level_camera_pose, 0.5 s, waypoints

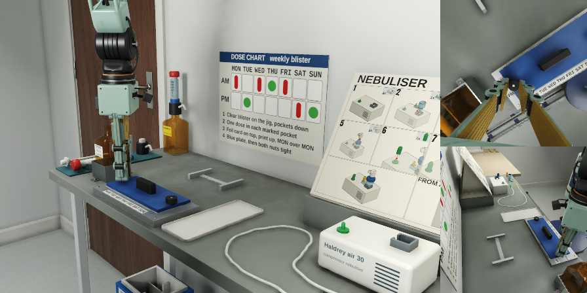R -266 349 1115, 0 100 0, 0 0 -100, 25. Camera 408, 0 24 97, 100 0 0
R434587529500600500500500400025

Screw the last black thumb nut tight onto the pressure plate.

R433587529500600500508500400018
